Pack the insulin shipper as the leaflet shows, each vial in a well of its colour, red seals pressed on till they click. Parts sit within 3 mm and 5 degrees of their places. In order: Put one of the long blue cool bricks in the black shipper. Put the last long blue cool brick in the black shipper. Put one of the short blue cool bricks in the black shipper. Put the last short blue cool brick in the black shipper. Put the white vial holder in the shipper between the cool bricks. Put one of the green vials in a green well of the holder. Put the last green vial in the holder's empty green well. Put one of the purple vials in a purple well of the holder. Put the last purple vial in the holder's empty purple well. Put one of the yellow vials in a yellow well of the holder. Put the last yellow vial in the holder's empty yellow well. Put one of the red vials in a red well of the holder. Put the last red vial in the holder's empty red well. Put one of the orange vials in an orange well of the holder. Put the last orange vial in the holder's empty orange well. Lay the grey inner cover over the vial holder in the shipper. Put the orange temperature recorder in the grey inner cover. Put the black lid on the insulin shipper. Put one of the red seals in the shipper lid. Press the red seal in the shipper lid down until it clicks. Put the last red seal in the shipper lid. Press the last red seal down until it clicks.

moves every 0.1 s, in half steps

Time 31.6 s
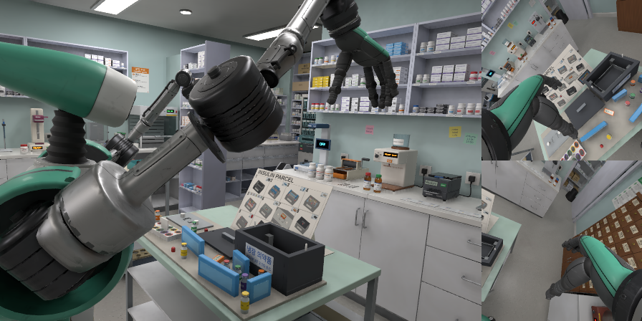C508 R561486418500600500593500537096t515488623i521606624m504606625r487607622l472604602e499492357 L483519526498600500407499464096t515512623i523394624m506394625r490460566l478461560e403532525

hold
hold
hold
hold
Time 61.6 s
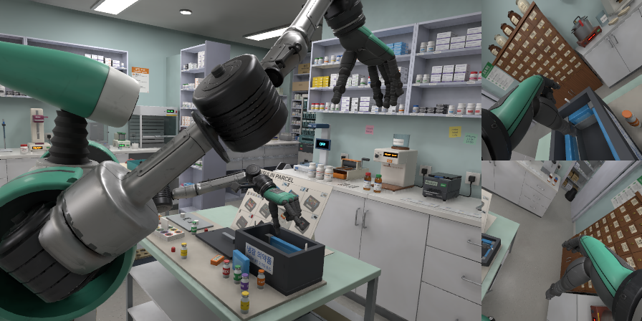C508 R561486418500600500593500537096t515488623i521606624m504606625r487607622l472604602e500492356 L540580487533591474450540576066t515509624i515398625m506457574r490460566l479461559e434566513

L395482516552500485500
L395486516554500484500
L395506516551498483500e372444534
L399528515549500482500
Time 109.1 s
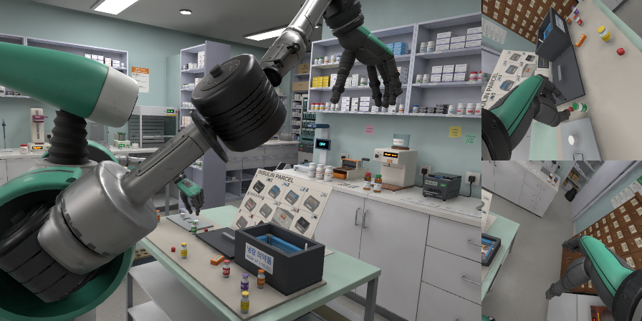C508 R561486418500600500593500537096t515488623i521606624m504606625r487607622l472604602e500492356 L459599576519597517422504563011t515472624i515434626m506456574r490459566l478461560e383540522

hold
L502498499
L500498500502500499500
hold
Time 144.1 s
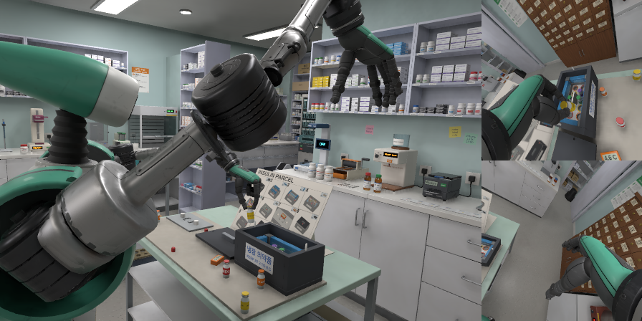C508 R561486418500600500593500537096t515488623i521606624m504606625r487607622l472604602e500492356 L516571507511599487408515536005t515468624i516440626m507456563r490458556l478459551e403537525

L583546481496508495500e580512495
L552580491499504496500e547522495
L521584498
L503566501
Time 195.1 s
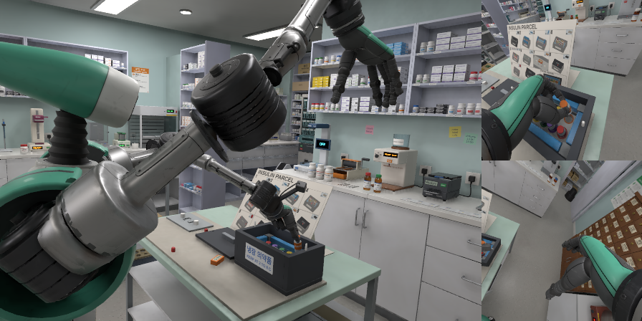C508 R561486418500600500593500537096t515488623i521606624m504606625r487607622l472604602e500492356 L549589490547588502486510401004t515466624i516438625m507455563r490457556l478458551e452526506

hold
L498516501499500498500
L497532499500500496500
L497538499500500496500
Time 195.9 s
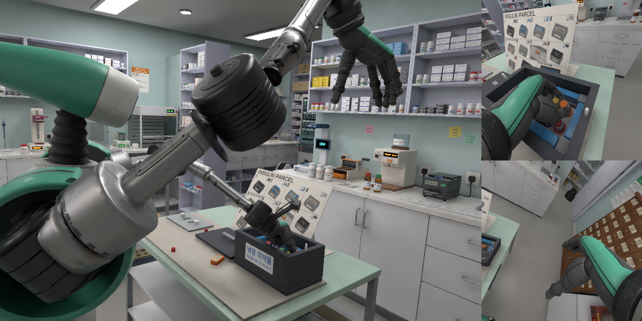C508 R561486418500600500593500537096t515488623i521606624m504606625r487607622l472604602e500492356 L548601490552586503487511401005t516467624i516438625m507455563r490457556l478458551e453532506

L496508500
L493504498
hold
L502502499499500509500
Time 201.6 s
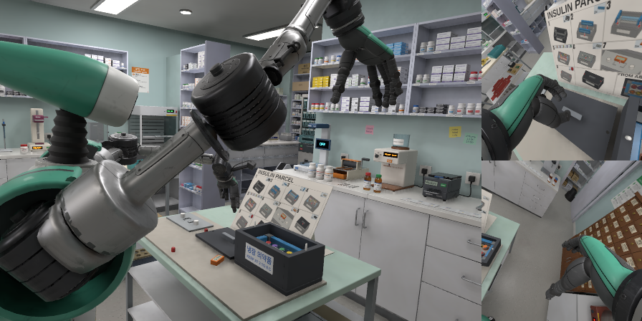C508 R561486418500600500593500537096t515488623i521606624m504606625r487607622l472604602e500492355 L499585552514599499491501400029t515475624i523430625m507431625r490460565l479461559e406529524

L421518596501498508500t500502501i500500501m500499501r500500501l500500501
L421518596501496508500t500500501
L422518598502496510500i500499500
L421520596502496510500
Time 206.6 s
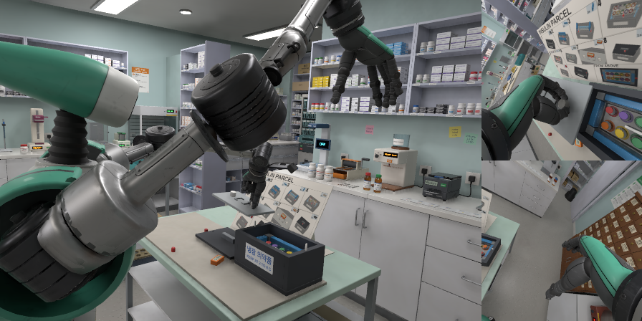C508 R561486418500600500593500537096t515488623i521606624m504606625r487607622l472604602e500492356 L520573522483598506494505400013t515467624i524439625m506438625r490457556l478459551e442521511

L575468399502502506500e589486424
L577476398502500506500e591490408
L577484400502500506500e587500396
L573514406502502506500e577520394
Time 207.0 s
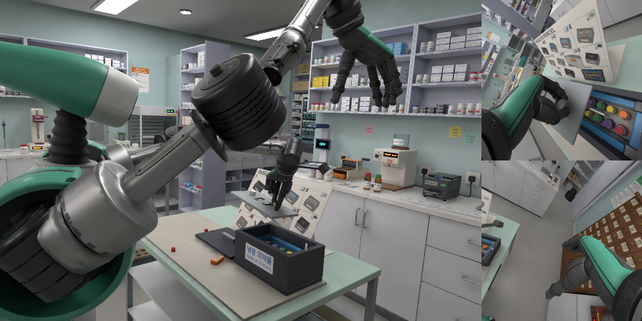C508 R561486418500600500593500537096t515488623i521606624m504606625r487607622l472604602e500492356 L536567500478597508494506400013t515467624i524439625m506438625r490457556l478459551e462520492

L562542416502502506500
L538558449
L516554479
L504534499
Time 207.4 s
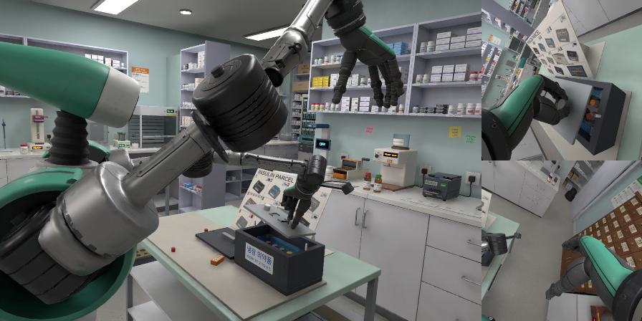C508 R561486417500600500593500537096t515488623i521606624m504606625r487607622l472604602e500492356 L546578488475597509493507401013t515467624i524439625m506438625r490457556l478459551e472528477

hold
L498498501
Lt502482494
L499500498
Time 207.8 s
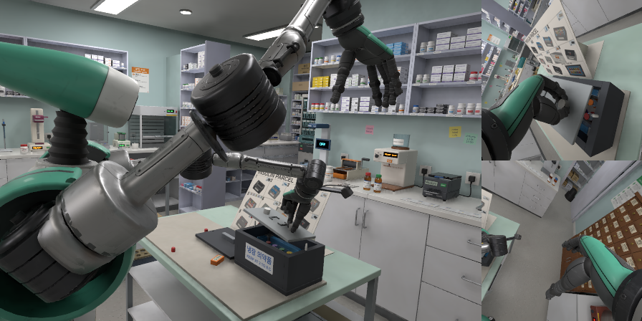C508 R561486418500600500593500537096t515488623i521606624m504606625r487607622l472604602e500492356 L546580488476597509493507401013t515467624i524439625m506438625r490457556l478459551e472528477

L500510500501500504500
L502520499502500506500
L501526497502500506500t502483494m500509496
L503524497502500506500
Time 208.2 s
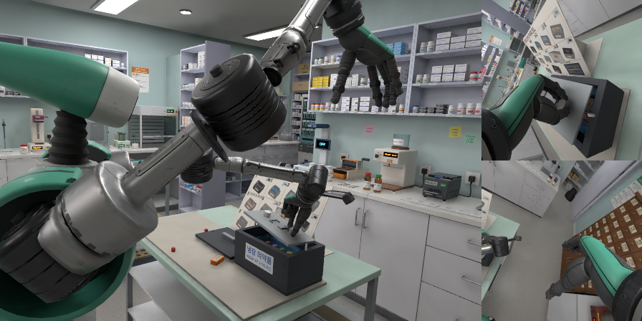C508 R561486418500600500593500537096t515488623i521606624m504606625r487607622l472604602e500492356 L546583488473596509493508401013t515467624i524439625m506438625r490457556l478459551e473531475

L506514500
L510504503502502499500
L503508501510502488500
L494518496517502478500
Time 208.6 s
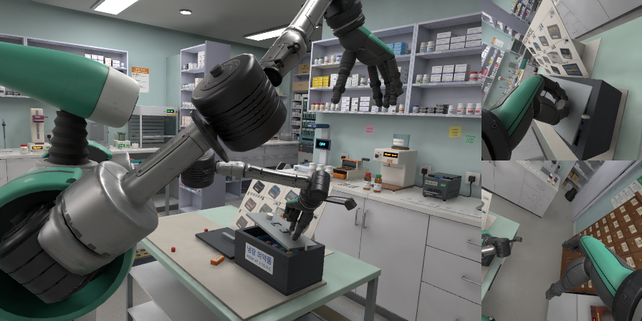C508 R561486417500600500593500537096t515488623i521606624m504606625r487607622l472604602e500492356 L547586488475596513492511401013t515467624i524439625m506438625r490457556l478459551e474533474

L492520495511502483500e489490532
L498518494498502490500
L499514498488500490500
L497512503480500486500
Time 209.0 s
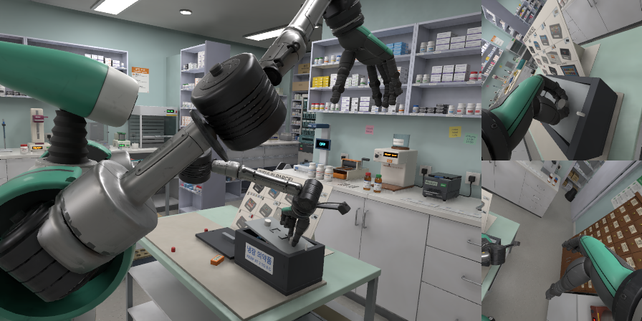C508 R561486418500600500593500537096t515488623i521606624m504606625r487607622l472604602e500492356 L547591488485598514493513401013t515467624i524439625m506438625r490457556l478459551e471532481

L495510504477500483500
L495510504479500484500
L496516501
L499520498
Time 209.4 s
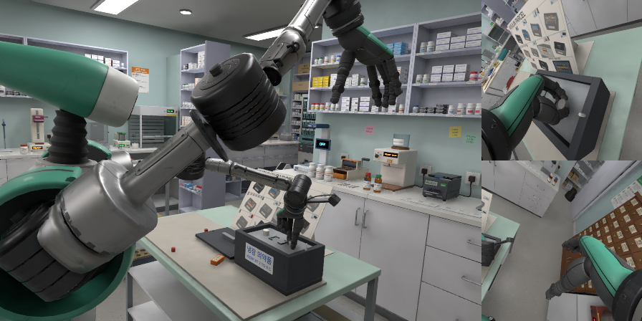C508 R561486418500600500593500537096t515488623i521606624m504606625r487607622l472604602e500492356 L546594488495600501493500400013t515467624i524439625m506438625r490457556l478459551e466532490

L501518497503500501500
L501512497t502482494i498510496m500510495
L499506498
hold
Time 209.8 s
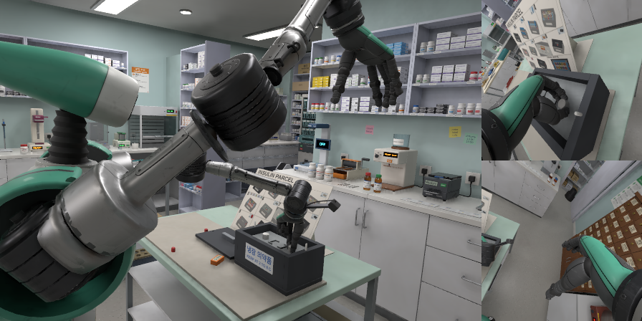C508 R561486418500600500593500537096t515488623i521606624m504606625r487607622l472604602e500492356 L546597488495600501493501400013t515467624i524439625m507438625r490457556l478459551e467534489

Lt502481493m499511495
Lt502479492i498511496
Lt502484494i499509497m499509496
Lt501495499i500503499m500503499
Lt500501500i500499500m501500500
Lt500502500i499498500m501499500
Lt500502500i499498500m501498500
Lt500502500i500498500m500498500
Lt500503500i500497500m500497499
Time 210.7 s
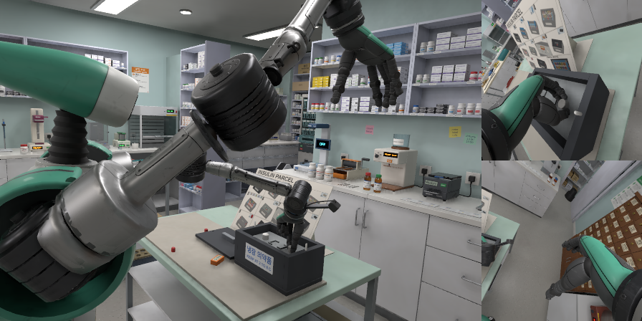C508 R561486418500600500593500537096t515488623i521606624m504606625r487607622l472604602e500492356 L546597488495600502493501400019t515470624i523436625m507435626r490457556l478459551e467534489

Lm500497499
Li500499500
Lt500502500m500499500r500500503l500500502
Li500499500r500501504l500501503
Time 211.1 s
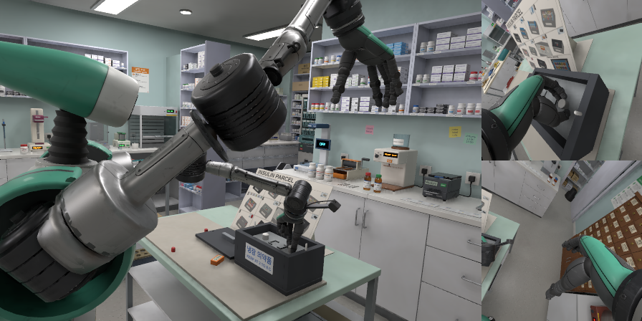C508 R561486418500600500593500537096t515488623i521606624m504606625r487607622l472604602e500492356 L546597488495600502493501400024t515472624i524434625m507432625r490458557l478459552e467534489

Lr500502507l501503504
Lt500501500l501502505
Lr500499503l500500503
Lr500500502l500500503
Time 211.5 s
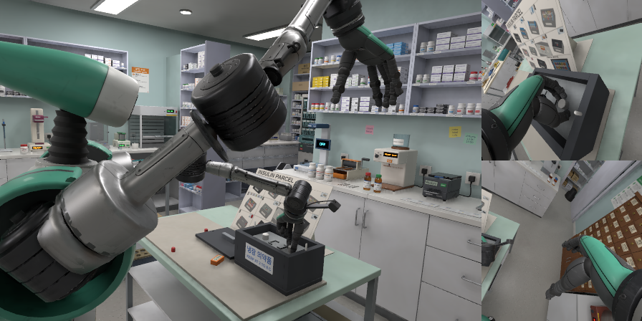C508 R561486418500600500593500537096t515488623i521606624m504606625r487607622l472604602e500492356 L546597488495600502493501400026t515473624i524433625m507432625r490458563l478460557e467534489

Lm500500501r500500502
hold
L500490500l501500501
L500470500r500501501
L487450505500512500500
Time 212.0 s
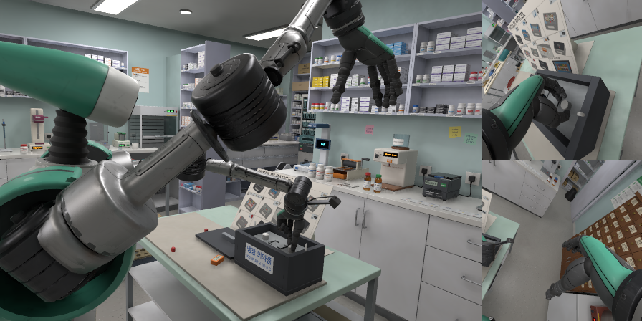C508 R561486418500600500593500537096t515488623i521606624m504606625r487607622l472604602e500492356 L546592488495600502492501400026t515474624i524433625m507432626r490460566l479461559e466532489

L467438515500532500500e450452560
L449444524497550499500
L436466529497558499500
L432486530498562501500
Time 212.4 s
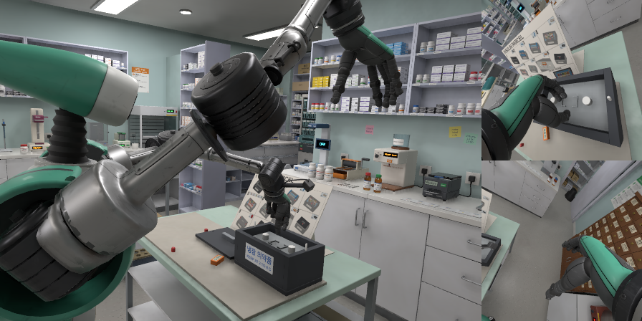C508 R561486418500600500593500537096t515488623i521606624m504606625r487607622l472604602e500492355 L534583493496600503456501410026t515474624i524433625m507432626r490460566l479461559e451524505

L435494527500564500500
L437498526499564498500
L435500527497564499500e381514554
L433498527498564501500e381514541
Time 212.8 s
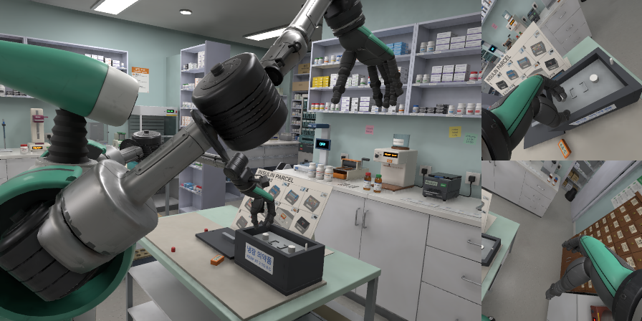C508 R561486418500600500593500537096t515488623i521606624m504606625r487607622l472604602e500492355 L520583499498600503419500442026t515474624i524433625m507432626r490460566l479461559e427526520

L433498527498564501500
L434498529496564501500
L435498531498564501500
L437500530498564501500
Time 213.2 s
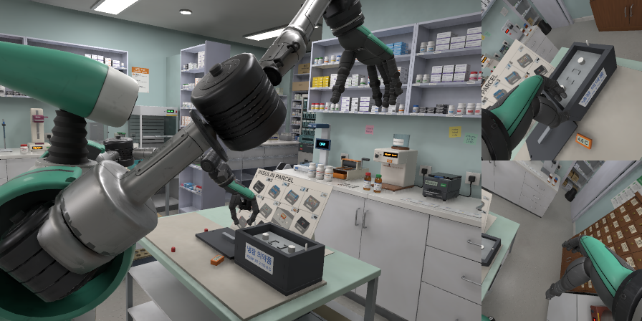C508 R561486418500600500593500537096t515488623i521606624m504606625r487607622l472604602e500492356 L506582505500600502401500486026t515474624i524433625m507432626r490460566l479461559e402532524

L437504530498564501500
L435514531498564501500
L434528529499564503500
L444556528499556503500
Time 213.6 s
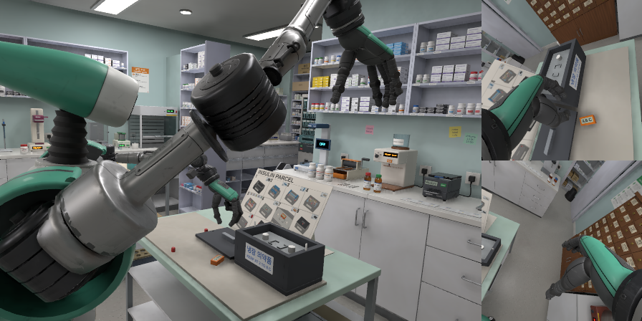C508 R561486418500600500593500537096t515488623i521606624m504606625r487607622l472604602e500492356 L492587511500600501405500533026t515474624i524433625m507432626r490460566l479461559e387538523

L458596520499544503500
L475606512498528501500
L489590506
L498556501
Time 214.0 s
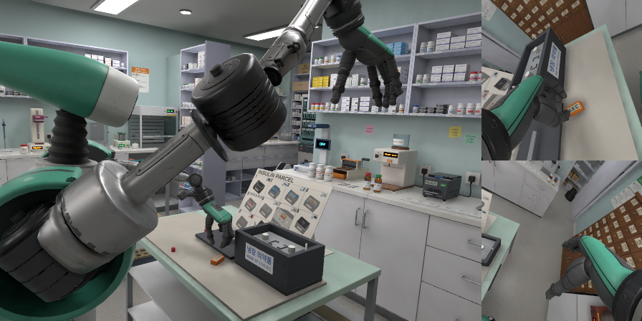C508 R561486418500600500593500537096t515488623i521606624m504606625r487607622l472604602e500492356 L487607513500600499412500548026t515474624i524433625m507432626r490460566l479461559e386540523

L499524498
hold
hold
hold
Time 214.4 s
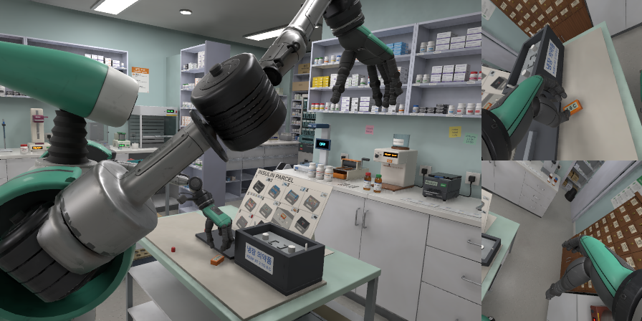C508 R561486418500600500593500537096t515488623i521606624m504606625r487607622l472604602e500492356 L487608513500600500412500548026t515474624i524433625m507432626r490460566l479461559e386540523

L501528502t500505501i500495501m500496500
L501554502
L500552500i500496500
L500534500
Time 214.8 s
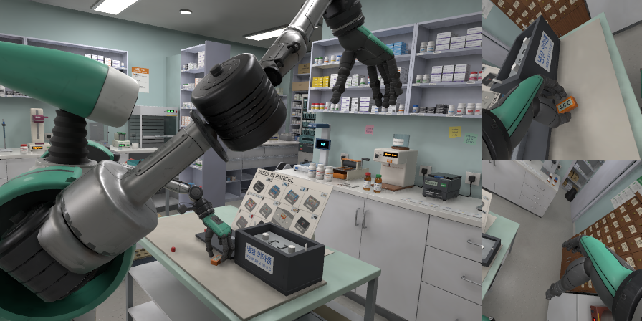C508 R561486418500600500593500537096t515488623i521606624m504606625r487607622l472604602e500492356 L488618514500600499412500548035t514478625i524428626m507428626r490460566l479461559e389541523

L500516500
hold
hold
hold
Lt501495500i500502500m500504500
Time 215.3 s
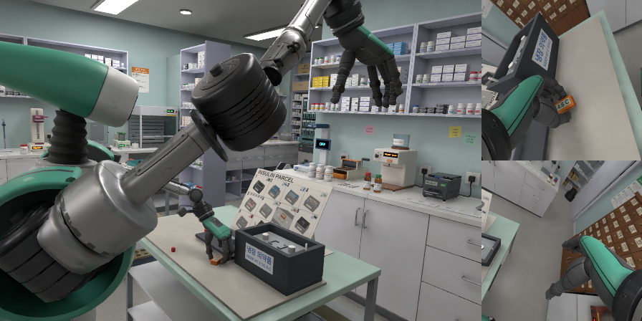C508 R561486418500600500593500537096t515488623i521606624m504606625r487607622l472604602e500492356 L488619514500600500412500548035t514478625i524428625m507428626r490460566l479461559e389541523

L500498500t501493500i500505500m500506500
L500496500
Li500505500m500505499
L499496498t500495499i500502500
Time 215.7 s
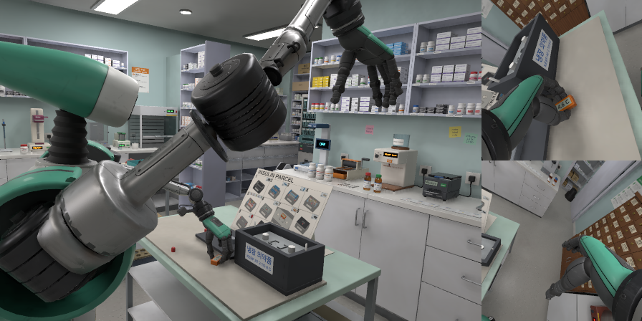C508 R561486418500600500593500537096t515488623i521606624m504606625r487607622l472604602e500492356 L488619514500600500412500548024t515473625i524433625m507434626r490460566l479461559e389541523

L499496498t501484495i499506498m499508497r500500498l500500498
L500496500t502474491i499510497m499511496r500500497
L500494500t502478492i499509497m499510496l501500497
L500486500t501481494m500511496r500500497
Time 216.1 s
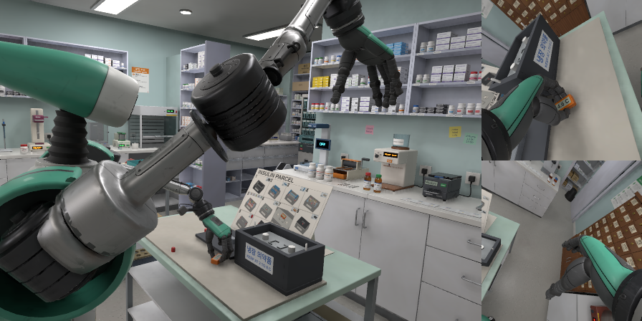C508 R561486418500600500593500537096t515488623i521606624m504606625r487607622l472604602e500492356 L488617513500600500412500548020t516469624i524433625m506434625r490460563l479461557e389541523

L500472500t501482494r500500497l501499498
L500432500t501483495i499509498m500510497l500500498
L502392499500498500500t501484495i499508498r500500497l500500498
L513374495502490499500m499509496l500500498
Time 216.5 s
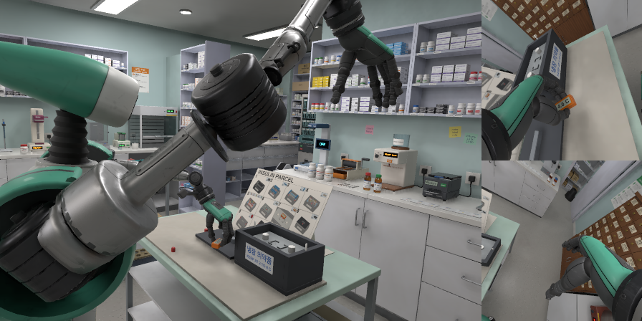C508 R561486418500600500593500537096t515488623i521606624m504606625r487607622l472604602e500492356 L488600514500600500411500546021t515470624i524434625m507434626r490460560l479461554e386540522

L532378490501478497500t501486496i499507498m499508497r500499497l500499498
L559408482502460493500t501488496i499506498l500499498
Re500500500 L580444474503444490500i499506499m499507498r500499498e546478508
L592472471504438488500t501488497i499505499r500499498l500499499
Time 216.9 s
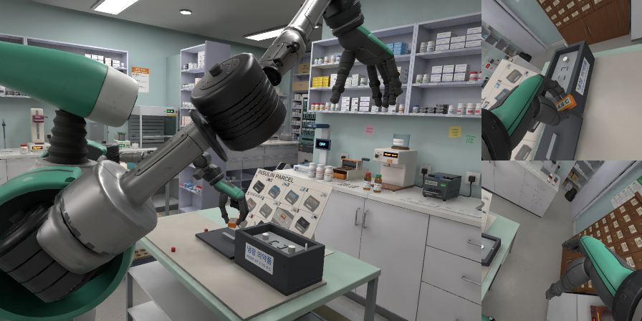C508 R561486418500600500593500537096t515488623i521606624m504606625r487607622l472604602e500492356 L502583510505600503401504515021t515470624i523434625m506434625r490459557l478460552e391537524

L594488471506438487500t501485496i499506499m500508497l500499499
L592502467508438486500t501484496i499507498r500499499l500499499
L595506468510436488500t501485496r500498499
L595514468511436489500t500486496e639474477
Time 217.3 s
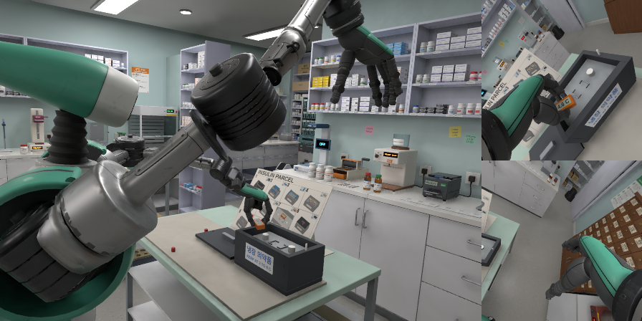C508 R561486418500600500593500537096t515488623i521606624m504606625r487607622l472604602e500492356 L523583504509599513406513469021t515470624i523434625m507435625r490458556l478458551e412531524

L591524470511440489500t500487496i500506498m499507497e641478461
L572536475510454492500t500488497i500505499m499506498e614498461
L547542482507470495500t500489497e580512468
L521530492506484498500t501488497e545508478
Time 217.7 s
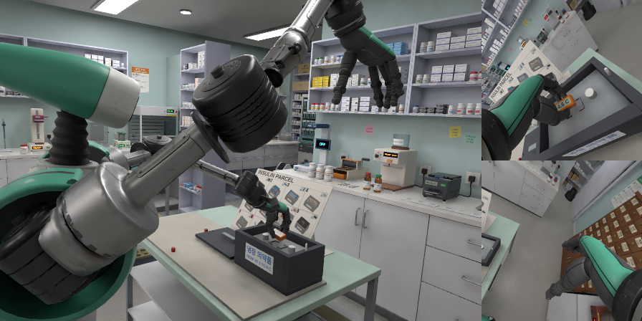C508 R561486417500600500593500537096t515488623i521606624m504606625r487607622l472604602e500492356 L536590500509597521420520443021t515471624i524434625m506434625r490457556l478458551e436530517

Le514502492
hold
Lt500489497m500506498
L500502500t500490497i499504499
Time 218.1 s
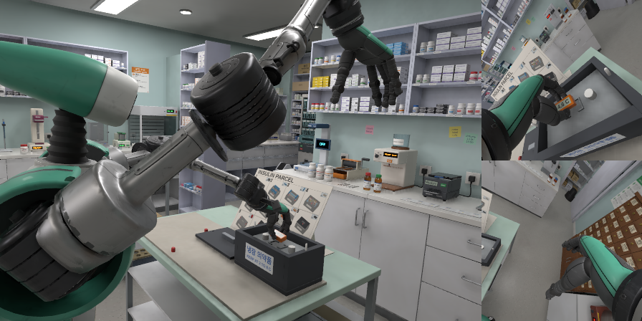C508 R561486418500600500593500537096t515488623i521606624m504606625r487607622l472604602e500492355 L536591500509597523421521443021t515471624i524434625m506434625r490457556l478458551e438530516

L500510500499504498500m500505498
L498518501499506498500
L496520501499506496500t500489497i500505499m500506498
L496518500500506496500t501487496i500506498m500507497
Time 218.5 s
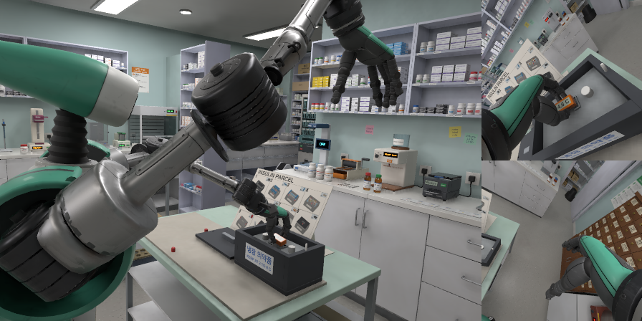C508 R561486418500600500593500537096t515488623i521606624m504606625r487607622l472604602e500492355 L536594500512597521419522446021t515471624i523434625m506434625r490457556l478458551e437532517

L499512498t501486496
L503504497497502499500
L502502499488502492500t501485496i499506498m500508497
L495502504482502486500t501483495i499508498m499509497
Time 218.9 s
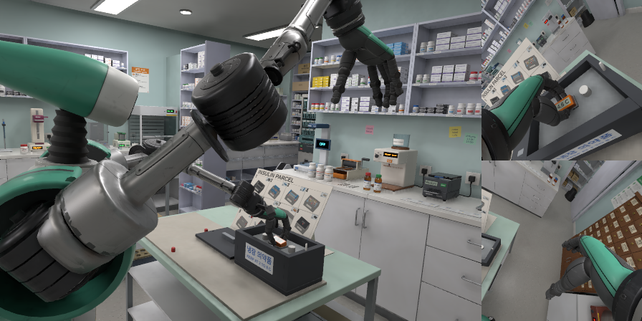C508 R561486418500600500593500537096t515488623i521606624m504606625r487607622l472604602e500492355 L536596500517597516419523446021t515470624i523434625m507434625r490457556l478458551e435533518

L493502503485502489500t502482495
L494502500493502498500
L501502502490500512500
L506502504483500523500t501484495
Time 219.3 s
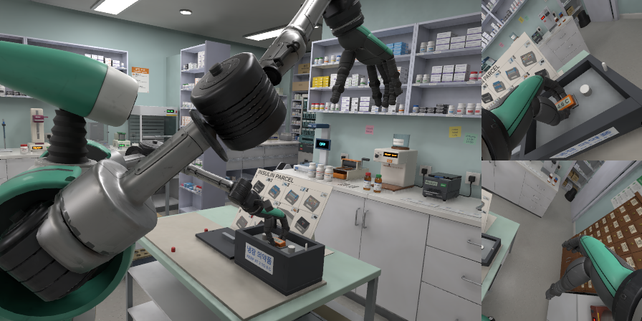C508 R561486418500600500593500537096t515488623i521606624m504606625r487607622l472604602e500492355 L536596500514599507418515445021t515470624i524434625m506434625r490457556l478458551e432534519

L508504503483500523500t501485496i499508498e520486490
L506504504487500518500t501486496i499507498m500508497
L503502503t501487496
hold
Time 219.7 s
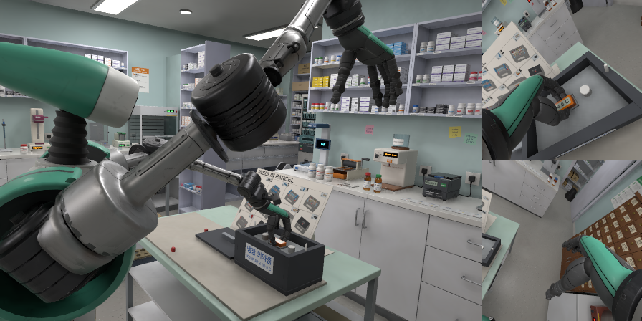C508 R561486418500600500593500537096t515488623i521606624m504606625r487607622l472604602e500492356 L536596500503600500417503444021t515470624i523434625m506434625r490457556l478458551e435532517

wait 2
Lt500493498i500503499m500504498
Lt500500501i500501500m500501500
Lt500501500i500499500m500499500
Lt500501500i500498500m500498500
Lt500501499i500497500m500497500
Lt500502500i500497500m500497500
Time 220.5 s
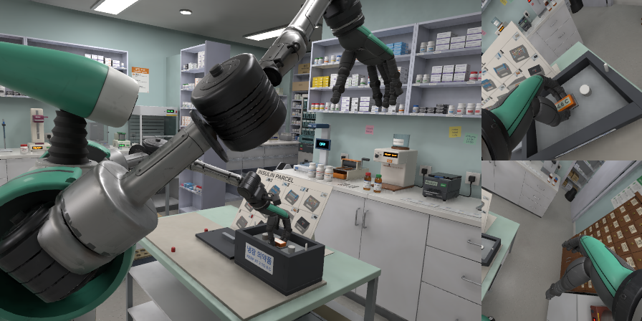C508 R561486418500600500593500537096t515488623i521606624m504606625r487607622l472604602e500492356 L536597500503600500417503444025t515473624i523432625m506432625r490457556l478458551e435532517

Lt500503500i500497500m500497500
Lt500503500i500499500
Lt500503500i500501500
Li500502500
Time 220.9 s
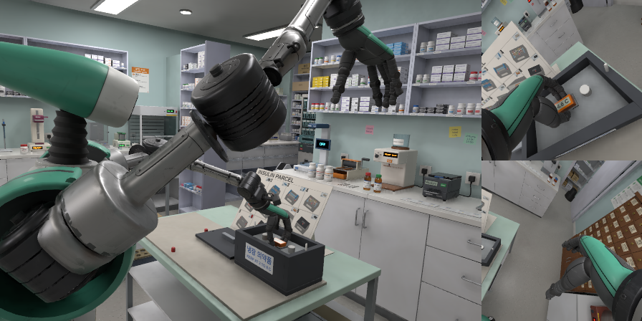C508 R561486418500600500593500537096t515488623i521606624m504606625r487607622l472604602e500492356 L536597500503600500417503444031t515476624i523430625m506429625r490457556l478458551e435532517

Li500501500r500501502l500501501
Lt500501500r500502506l501502505
Li500499500r500502505l500501504
Ll500501503
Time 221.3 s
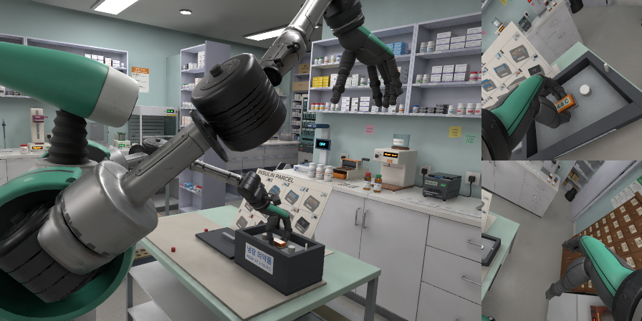C508 R561486418500600500593500537096t515488623i521606624m504606625r487607622l472604602e500492356 L536597500504600500417503444032t515477624i523430625m506429625r490459561l478460555e435532517

Lr500502503l501502503
L500490500r500502503
L500470500r500501503l501501503
L491448510
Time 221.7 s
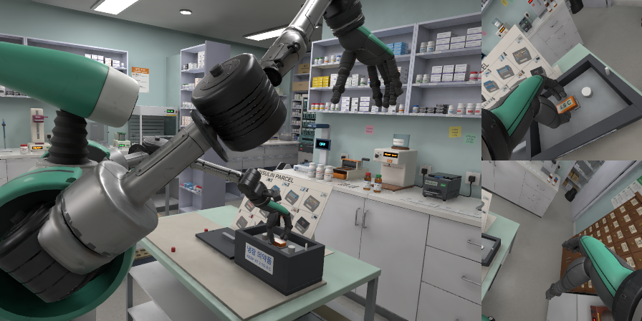C508 R561486418500600500593500537096t515488623i521606624m504606625r487607622l472604602e500492356 L536593500503600500417503444032t515477624i523430625m506429625r491461564l479462558e435531518

L473430531r500500502
L456436558499500503500r500499501l500499501e444478521
L441462580r500499501
L432486592501498502500l500499501
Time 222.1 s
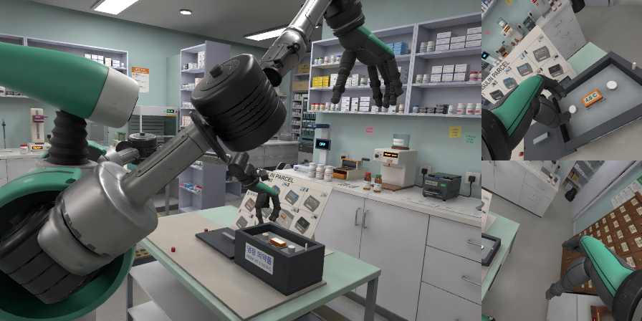C508 R561486418500600500593500537096t515488623i521606624m504606625r487607622l472604602e500492356 L526582514503600499417502444032t515477624i523430625m506429625r491460565l479461559e423528521

L428500598501498502500
L427512596
L429520593500500504500
L432528592501498504500e438514505
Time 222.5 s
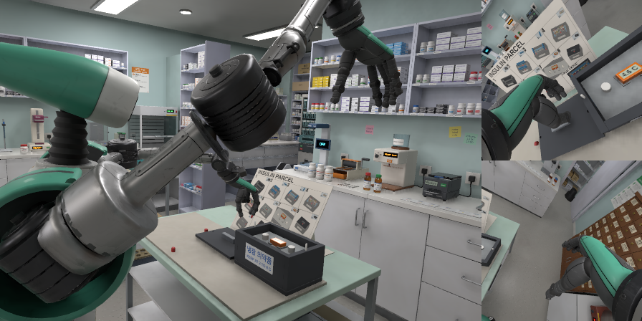C508 R561486418500600500593500537096t515488623i521606624m504606625r487607622l472604602e500492356 L510585535501600499418500443032t515477624i523430625m506429625r491460566l479461560e405533525

L435536589501498504500
L441552580
L448574567
L466578545
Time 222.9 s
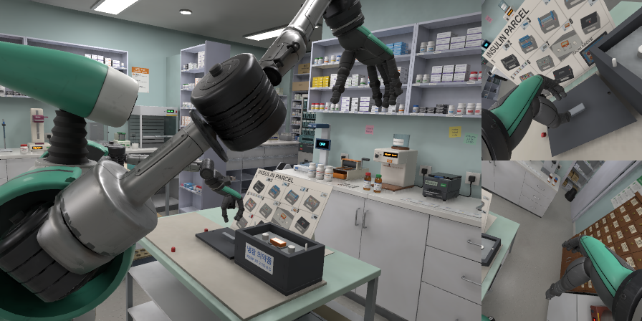C508 R561486418500600500593500537096t515488623i521606624m504606625r487607622l472604602e500492356 L498598551499600500418499443032t515477624i523430625m506429625r491460566l479461560e395537524

L483566522
L494542507
L500518500
hold
